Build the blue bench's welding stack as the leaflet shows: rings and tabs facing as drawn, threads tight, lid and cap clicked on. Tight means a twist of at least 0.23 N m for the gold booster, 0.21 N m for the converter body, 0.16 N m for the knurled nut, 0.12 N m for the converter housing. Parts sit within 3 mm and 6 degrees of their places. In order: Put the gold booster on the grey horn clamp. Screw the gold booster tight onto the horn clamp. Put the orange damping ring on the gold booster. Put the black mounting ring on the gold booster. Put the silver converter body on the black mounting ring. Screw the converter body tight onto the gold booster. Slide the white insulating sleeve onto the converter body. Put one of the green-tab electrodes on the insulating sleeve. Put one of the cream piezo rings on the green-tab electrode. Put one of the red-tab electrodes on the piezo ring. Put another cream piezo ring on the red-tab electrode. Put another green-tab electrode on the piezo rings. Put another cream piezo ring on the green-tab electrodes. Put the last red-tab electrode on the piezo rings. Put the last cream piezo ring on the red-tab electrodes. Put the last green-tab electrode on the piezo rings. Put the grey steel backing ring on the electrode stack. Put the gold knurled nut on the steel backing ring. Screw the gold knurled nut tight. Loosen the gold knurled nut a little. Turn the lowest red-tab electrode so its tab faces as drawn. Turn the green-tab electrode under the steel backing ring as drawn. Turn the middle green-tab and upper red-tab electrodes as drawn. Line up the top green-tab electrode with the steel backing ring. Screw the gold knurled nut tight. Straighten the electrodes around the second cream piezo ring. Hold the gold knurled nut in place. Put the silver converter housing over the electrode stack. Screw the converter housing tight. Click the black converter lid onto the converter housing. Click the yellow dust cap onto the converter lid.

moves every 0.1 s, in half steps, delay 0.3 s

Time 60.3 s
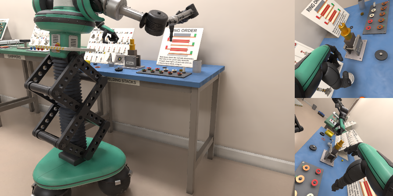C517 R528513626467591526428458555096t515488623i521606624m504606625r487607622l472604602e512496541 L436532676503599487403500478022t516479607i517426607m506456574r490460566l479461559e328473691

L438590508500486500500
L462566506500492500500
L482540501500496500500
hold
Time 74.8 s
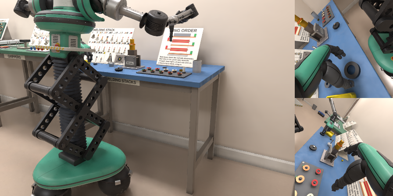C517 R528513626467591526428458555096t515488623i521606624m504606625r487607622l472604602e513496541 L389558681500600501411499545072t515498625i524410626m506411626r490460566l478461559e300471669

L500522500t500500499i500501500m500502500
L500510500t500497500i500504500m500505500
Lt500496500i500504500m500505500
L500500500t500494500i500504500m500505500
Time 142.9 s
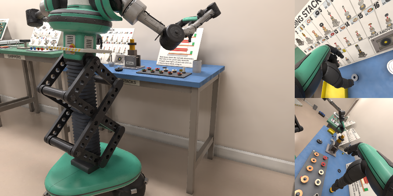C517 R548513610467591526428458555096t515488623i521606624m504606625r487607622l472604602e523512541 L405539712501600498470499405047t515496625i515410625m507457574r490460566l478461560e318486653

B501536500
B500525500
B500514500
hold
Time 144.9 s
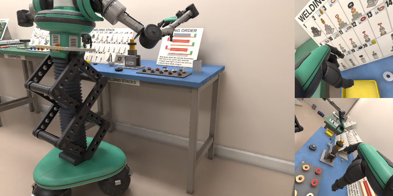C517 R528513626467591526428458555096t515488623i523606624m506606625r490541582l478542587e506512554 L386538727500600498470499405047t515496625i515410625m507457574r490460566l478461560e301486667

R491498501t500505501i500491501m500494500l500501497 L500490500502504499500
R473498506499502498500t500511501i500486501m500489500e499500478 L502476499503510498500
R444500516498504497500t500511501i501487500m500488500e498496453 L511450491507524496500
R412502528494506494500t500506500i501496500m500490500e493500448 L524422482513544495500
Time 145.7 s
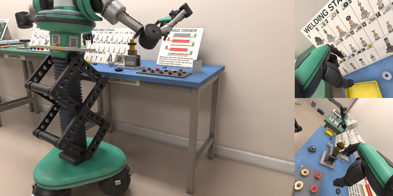C517 R515513630471593524428462559077t515500624i524591625m506592625r490540566l478539560e504512546 L390526725504600505449506414047t515496625i515410625m507457574r490460566l478461560e299491662

R379520567490514490500t500499500i500503500 L563438461511582475500
R383524570489514488500r500500501 L567440459508582474500
R387526572489514488500 L571444459506576474500
R394526573489514488500 L573450458500566477500
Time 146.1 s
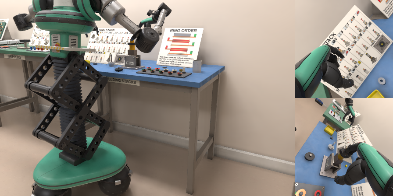C517 R493516640479596520431471566064t515508625i523586625m506588625r490540565l479539559e502516547 L400513719518598511416521449047t515496625i515410625m507457574r490460566l478461560e300492661

R401530576490514490500 L566460462499550482500
R403534579490514490500e465518596 L548476475497528488500
R401540585490514490500e455518602 L527490487498512492500
R403544588490514490500
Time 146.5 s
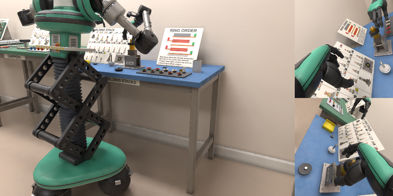C517 R471522654489599512435483575070t515504625i524590625m506589625r490540566l479539560e500519560 L415501710537593501407537500047t515496625i515410625m507457574r490460566l478461560e304483671

R409550587490512490500 L502502499
R419554584493510492500
R437552571494508494500
R461542548
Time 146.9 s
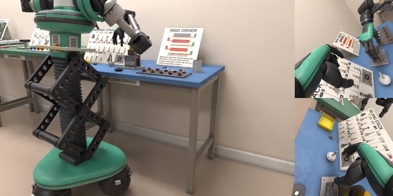C517 R449531673497600503443496582070t515504625i524590625m506589625r490540566l479539560e490521585 L422498706542591495410542512047t515496625i515410625m507457574r490460566l478461560e306465676

R481528527
R493514511
hold
L500500500
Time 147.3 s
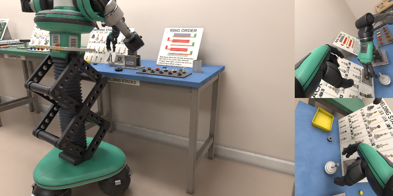C517 R438541686500600499446501584070t515504625i524590625m506589625r490540566l479539560e482521594 L422498706542590495410543512047t515496625i515410625m507457574r490460566l478461560e306465676

R500500500
hold
R500504500t500503500i500495500m500496500
R501518502i500498500m500498500
R501536502t500500499
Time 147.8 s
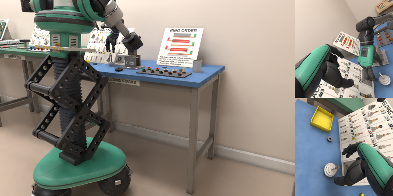C517 R438542686501600500447501584070t515504625i524590625m506589625r490540566l479539560e482522594 L422498706542590495410543512047t515496625i515410625m507457574r490460566l478461560e306465676

R502556499t500501500i500499500m500499500
R500568500t500510500i500494500m500494499r500500498l500500498
R500572500t500502500i500499500m500499500r500499500l500499500
R500566500i501500500r500500501
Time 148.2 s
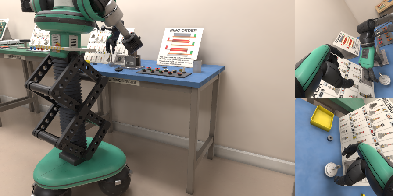C517 R438547687501600500447501585066t515506624i524587625m506587625r490540566l479539560e481523593 L422498706542590495410543512047t515496625i515410625m507457574r490460566l478461560e306465676

R502548499i500501500r500500501l500500501
R499530498t500505500i500495500m501495500
hold
Ri500495500m500495500
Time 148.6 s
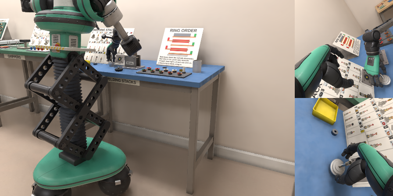C517 R438560687501600499446501584060t515510624i524585625m506585625r490540566l479539559e479526590 L422498706542590495410543512047t515496625i515410625m507457574r490460566l478461560e306465676

Rt500499500i500495500m500495500
Ri500495500m500495500
Ri500499500m500498500
Rt500508499i500498499m500498499r500500499l500500499
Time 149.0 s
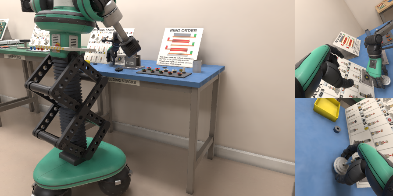C517 R438564686501600500446501584051t515513624i524580625m506580625r490540566l479539560e479527589 L422498706542590495410543512047t515496625i515410625m507457574r490460566l478461560e306465676

Rt501517498i499494499m500495498r500500497l500500497
Rt501524496i499490498m499491497l501500497
Rt501521497i499490499m499490498r500500497
Rt501522496i499488498m500488497r500500497l501501497
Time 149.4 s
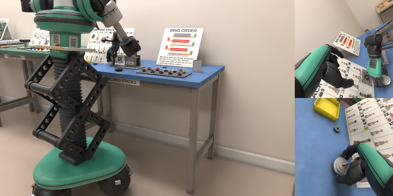C517 R438564687501600500446501584048t515514624i524577625m506577625r490540565l479539558e479527589 L422498706542590495410543512047t515496625i515410625m507457574r490460566l478461560e306465676

Rr500500497
Rr500500497l500500498
Rr500500497l500500498
hold
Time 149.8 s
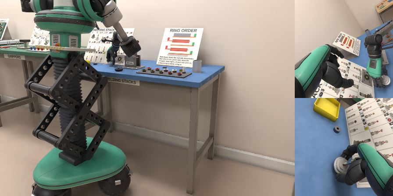C517 R438564687501600500446501584047t515515624i524576625m506576625r490540561l479540555e479527589 L422498706542590495410543512047t515496625i515410625m507457574r490460566l478461560e306465676

hold
Rt502522496r499501498l500501498
R500498500
hold
Rr500502499l500501499
hold
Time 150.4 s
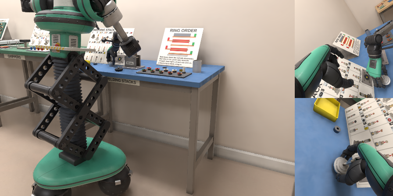C517 R438564687501600500446501584047t515515624i524576625m506576625r490541557l478541551e479527589 L422498706542590495410543512047t515496625i515410625m507457574r490460566l478461560e306465676

hold
R500490500
R500476500
R502446499500496500500
R502418499500486500500
R505390497500460500500
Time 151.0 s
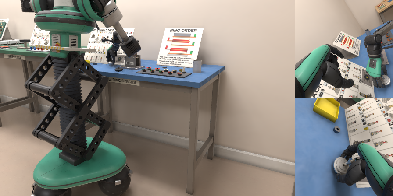C517 R438562687501600500447501584047t515515624i524576625m506576625r490542556l478542551e479526589 L422498706542590495410543512047t515496625i515410625m507457574r490460566l478461560e306465676

R510376494500434500500
R518376492500416500500
R524384489500410500500
R530394485498408501500e524402562
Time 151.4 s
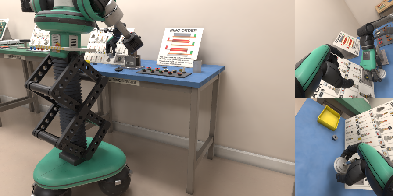C517 R439542686501600500427501568047t515515624i524576625m506576625r490542556l478542551e484519597 L422498706542590495410543512047t515496625i515410625m507457574r490460566l478461560e306465676

R537404481498406501500e534380554
R553414476498408501500e534370543
R565424469498408501500e525376532 Le501502502
R580440463498410501500e519386521
